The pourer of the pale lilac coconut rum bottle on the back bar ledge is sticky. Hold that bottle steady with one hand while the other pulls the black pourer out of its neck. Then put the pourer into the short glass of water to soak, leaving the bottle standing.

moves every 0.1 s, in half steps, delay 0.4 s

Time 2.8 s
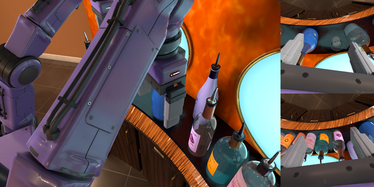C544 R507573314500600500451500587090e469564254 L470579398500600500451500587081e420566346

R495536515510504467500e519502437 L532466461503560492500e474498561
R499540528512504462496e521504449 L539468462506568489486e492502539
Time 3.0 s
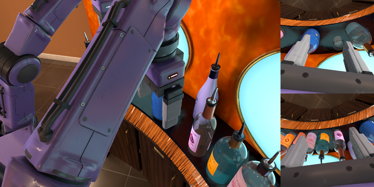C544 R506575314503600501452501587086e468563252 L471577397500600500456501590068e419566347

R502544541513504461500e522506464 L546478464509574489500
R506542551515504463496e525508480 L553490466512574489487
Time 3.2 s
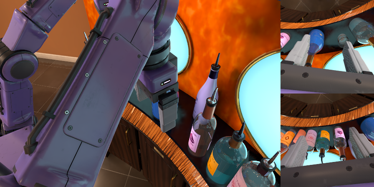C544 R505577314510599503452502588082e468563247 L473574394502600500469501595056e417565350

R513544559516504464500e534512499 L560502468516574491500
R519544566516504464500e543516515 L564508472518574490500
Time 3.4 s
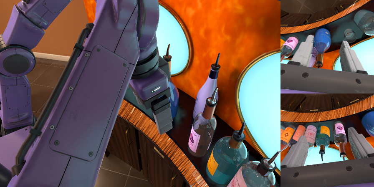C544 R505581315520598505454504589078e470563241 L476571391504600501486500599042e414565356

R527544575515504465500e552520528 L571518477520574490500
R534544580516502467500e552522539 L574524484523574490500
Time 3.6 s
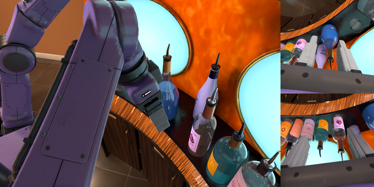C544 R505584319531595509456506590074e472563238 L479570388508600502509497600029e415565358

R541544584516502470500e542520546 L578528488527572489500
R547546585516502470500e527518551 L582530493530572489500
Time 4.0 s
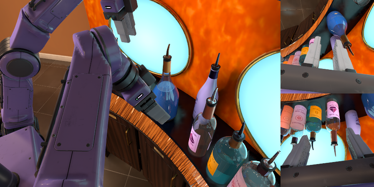C544 R508592330551585516459507591074e478566240 L490571383515599508550486585028e418566355

R565546581513498472500e518522556 L591536499537568491500
R569546583514498474500e521526556 L593536502539568492500
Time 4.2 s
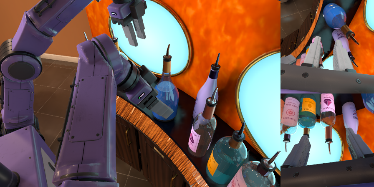C544 R511595336556580518460507591074e482567243 L496573382519598511563480575028e420567352

R574546579514496474500e521528553 L596536505541566492500
R575544577515494475500e514526552 L596534505543564494500e525514504
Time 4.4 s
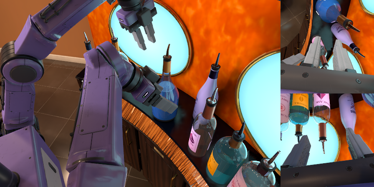C544 R516600345565573522461506592074e484569248 L505577382526595516579469553028e422567350

R576542572515492475500e515528549 L595534506546562494500
R577540568514492477500e517532546 L592530509546562494500
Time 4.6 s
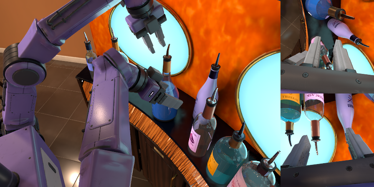C544 R522603352570567525461506592074e485570253 L512580382532592520587463532028e424568349

R576538563514490477500e522536542 L589530512548560494500e521516508
R576536561514488477500e525538539 L586528511551560494500e519514512
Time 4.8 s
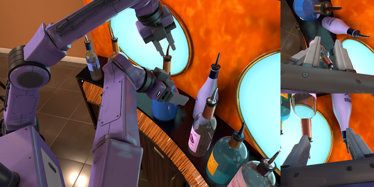C544 R528607359574560529461505592074e487573258 L521583382538589525591459509028e426570348

R572532556515486478500e527538533 L583524511551558494500e517512509
R568530552514486479500e527538527 L577522511554556494500
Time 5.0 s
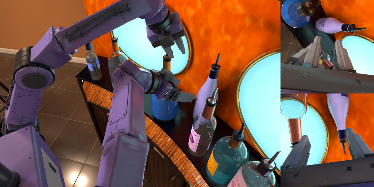C544 R534611366578554533459503591074e488575263 L529586383544585529590458487028e429571349

R563526546515484481500 L572518511556554493500
R557522540515482481500 L563516510556552493500
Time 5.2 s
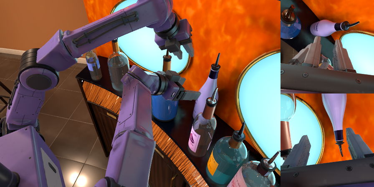C544 R541614371580547538456503590074e490578267 L537588384551580532585460465028e431573349

R547516531514480482500 L549512510553546493500
R536510524511480485500 L538510509547538495500
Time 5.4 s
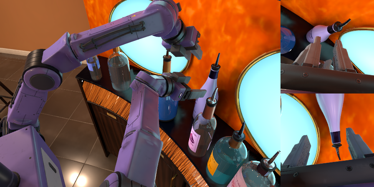C544 R547617376581540543452502588074e492582270 L544591385558574534576466445028e433574350

R523506517509484486500 L525506507538530495500e491496508
R515504511508488490500 L515504505529522496500e491496514
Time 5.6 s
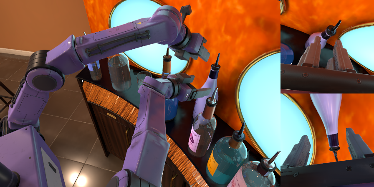C544 R552619381581534549448501586074e495585272 L550592386564567536566476429028e434575351

Le491496511
hold
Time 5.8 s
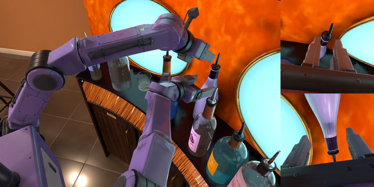C544 R555620384579528555443500582074e497587273 L554593387570561537555487417028e435575351

hold
L500498500501500499500
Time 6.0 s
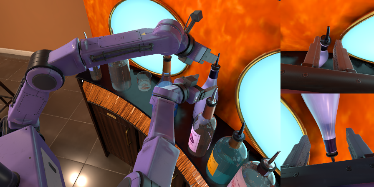C544 R557621385577524559439500579074e498589272 L557594387574556537547496412028e434575351

hold
hold
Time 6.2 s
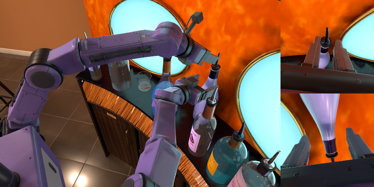C544 R558621386576522561437500578074e499590272 L557594387576553537544500410028e433575352

hold
R516502512 L510506505496498498500
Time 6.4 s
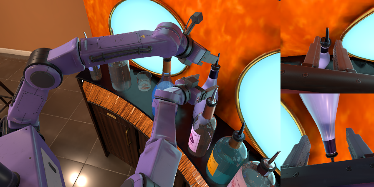C544 R558621386576522561437500578074e499590272 L557594387576553537544500410028e433575352

R531504526 L519512509492496497500
R545508535 L530518516489494497500
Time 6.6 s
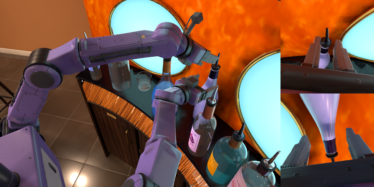C544 R558621385576522561437500578074e499590272 L557594387576553537544500410028e433575352

R548510538 L536524519489492497500
R541510530 L536524519489492494500
R529508523500498500488 L532522514490492495500
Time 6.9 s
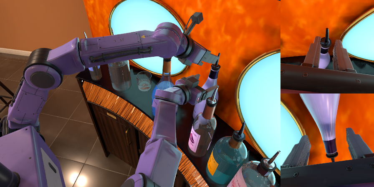C544 R558621386576522561437500578074e499590272 L557594387576553537544500410028e433575352

R514502512 L525516510493494495500
R504498504501500499460 L519512507
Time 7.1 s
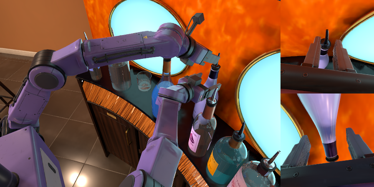C544 R561621388576522561438500578074e499593276 L559595388576553537545497411028e436577354

R500498500500500500460 L512508505
R500500500500500500460 L507506505
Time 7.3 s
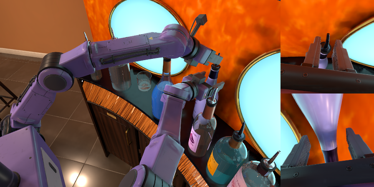C544 R566623392576522561438500578074e499597279 L563598391576553537548493412028e439580355

hold
hold
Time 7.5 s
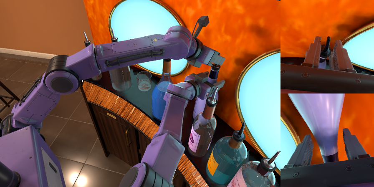C544 R568623393576522561437500578062e499599281 L566599392576553537549490414028e442583356

hold
L501500499500500500472
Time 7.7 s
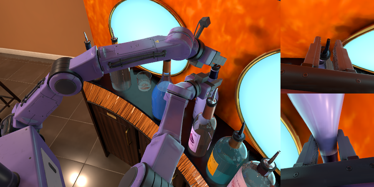C544 R568623394576522561437500578040e499599281 L567600392576553537550489414028e444585356

hold
hold
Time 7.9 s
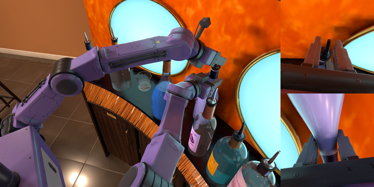C544 R568623394576522561437500578040e499599281 L567601393576553537550489414028e444586356

L501500499
hold
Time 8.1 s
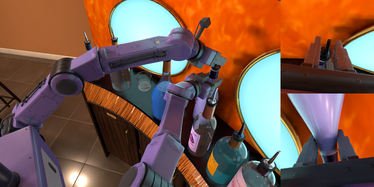C544 R568623394576522561437500578040e499599281 L567601393576553537550489414028e444586356

hold
L501494499
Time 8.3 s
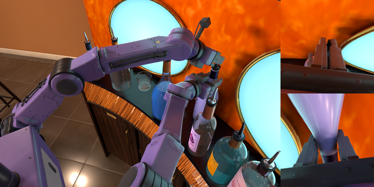C544 R568623393576522561437500578040e499599281 L567601393576553538550489414007e444586357

L501488499
L501478499
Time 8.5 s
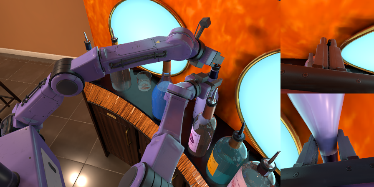C544 R568623394576522561437500578040e499599281 L567601393576553538550490414007e444586356

L500466497
L497452497
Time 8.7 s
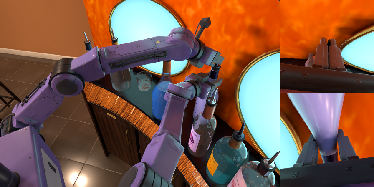C544 R568623394576522561437500578040e499599281 L567601393576553538550490414007e444586357

L496462498
L499474501
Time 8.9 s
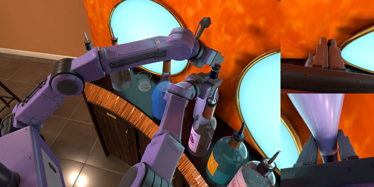C544 R568623394576522561437500578040e499599281 L567601393576553538550490414007e445586357

hold
hold
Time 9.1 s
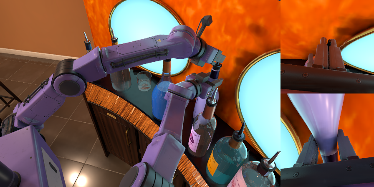C544 R568623394576522561437500578040e499599281 L568598393576553537550489414007e445587357

hold
hold
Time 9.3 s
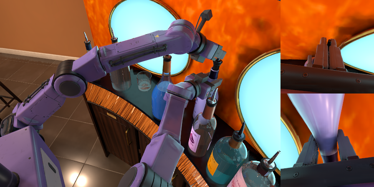C544 R568623393576521561437500578040e499599281 L567594392576553537550489414007e446588357

R500500500500500500534 L490484501503498503500
R496498496501500501500 L476468506505496506500
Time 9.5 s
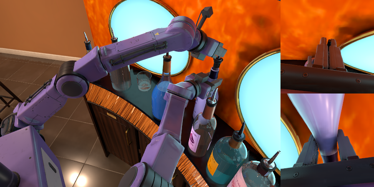C544 R568623394576522561437500578040e499599281 L567593393576553537550489414007e447589358

R475492482502500509500 L452456519508494506500
R451482466503500516500e505456452 L430454533510492505500
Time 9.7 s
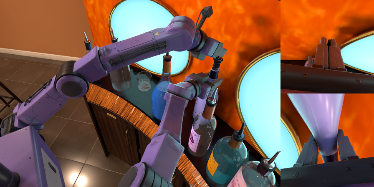C544 R568623394576522561437500578040e499599281 L567593393576553537550489414007e447589358

R440474460502500517500 L406456548513492502500
R440470463502500514500 L391460558513490499500
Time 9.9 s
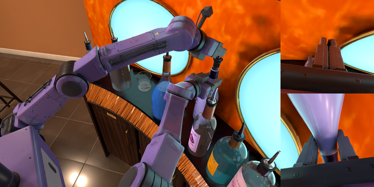C544 R568623394576522561437500578046e499599281 L567592393576553538550490414007e447589358

R450472472501502507500 L385472569511490498500
R461476481501504501500 L386484576510488496500
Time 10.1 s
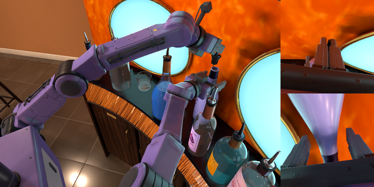C544 R567623393576523562437499578074e499597280 L564589394574554540552492415007e445587357

R471482486500504497500 L390498581509486495500
R476484489500504494500 L395506578507486493500
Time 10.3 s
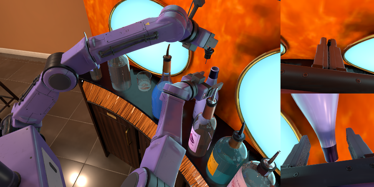C544 R562621389574526562437495578074e500593275 L557585398573553544554496416007e438579357

R482488489499502493500 L416510562503488494500
R488492489499502493500 L438512545502490496500
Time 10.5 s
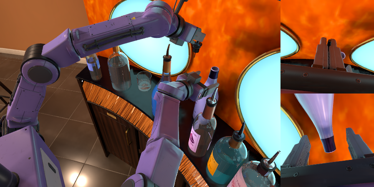C544 R557618386574528562438492578074e499589272 L547581403572550548556499417007e428572355

R492496491 L456518532499492499500e470492506
R496498493500502494500 L465520529500494500500e456496553
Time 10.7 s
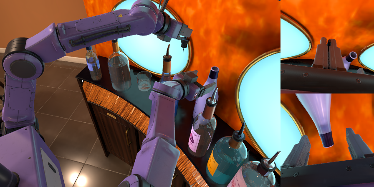C544 R554617385575527561438493578074e498587271 L537581410571547552559500419007e420567354

R496498496500500494500 L467514529499494499500e446502584
R492500494499500493500 L458516538499492496500e438508602
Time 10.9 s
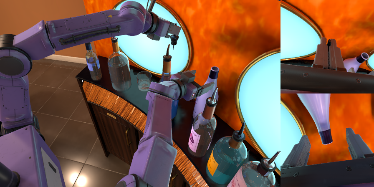C544 R553615384576525560439494579074e497585270 L529582416570545555562500421007e413564353

R485498489499500490500 L439534555495486494500e431520611
R483502481498502489500 L427556566490482495500e431530608
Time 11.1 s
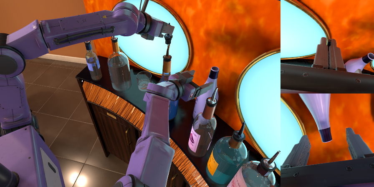C544 R552615383576524560439495579074e496585269 L524583419569544557564499423007e410563353

R482504474496502487500 L426576570486478496500e443532589
R482508474498500489500 L434592567482474500500e466526561
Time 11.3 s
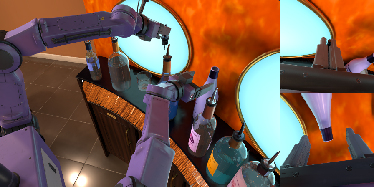C544 R552615383577523560439496579074e496584269 L522585421568545558565499424007e406563360

R482510471 L446608562476472506500e491518538
R483508472499498499500 L458620554473470511500e514514525
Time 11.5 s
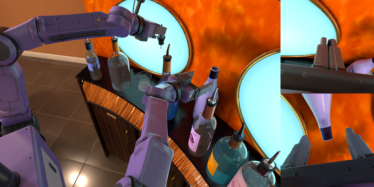C544 R551615382577521560439498579074e496584268 L517587425567544560568497426007e400564369

R483504472498496504500 L466628546468466515500e536514519
R483502481500496508500 L473628538468464518500e553516517
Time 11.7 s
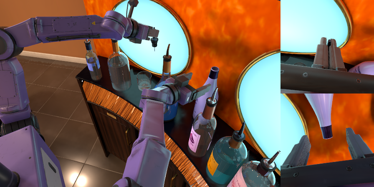C544 R549615380578519559440501580074e495583267 L510593431564546562572493431007e394567377

R485498486501496510500 L480624529466464522500e569520516
R490498492500498508500 L485612522469464525500e574524514
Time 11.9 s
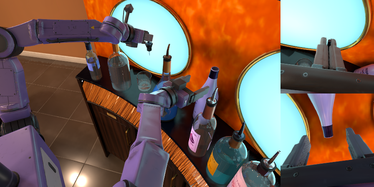C544 R547616378579517559439503579074e495581265 L505602437558550564577489437007e392569381

L488592514473466527500e574526511
L493570507480472526500
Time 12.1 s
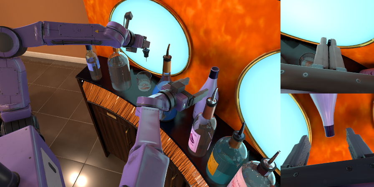C544 R546616375578517560439503579074e495580263 L502613442550558564583487446007e395570383

R500498500 L493546501486478521500
L496528498489484515500
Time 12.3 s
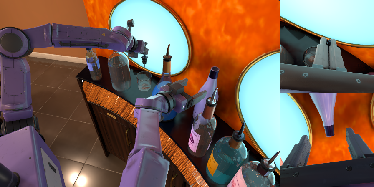C544 R544616374577520561438501578074e495579261 L500624445539567563589488457007e400572385

L496512498
L499504499498496504500
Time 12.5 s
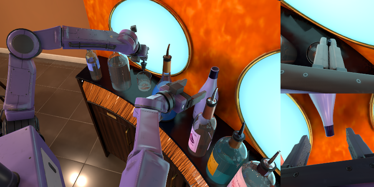C544 R543616373576521561437500578074e495579260 L499633446527576560594492468007e407574386

hold
hold
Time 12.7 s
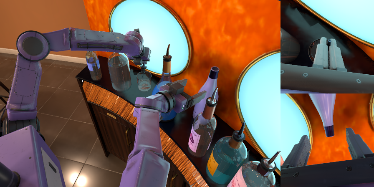C544 R544616374576521561437500578074e495579260 L498638447517580557597497475007e412576386

hold
L499526501
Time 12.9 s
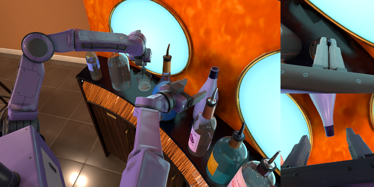C544 R544616374576521561437500578074e495579260 L498639446513582556598499478007e414577386

L497552503
L497578503
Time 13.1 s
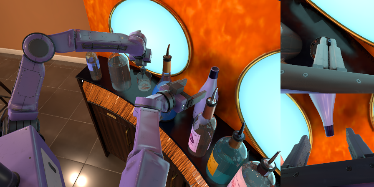C544 R543616374576521561437500578074e495579260 L498639446512582556598500479007e415577386

L499588501
L500584500
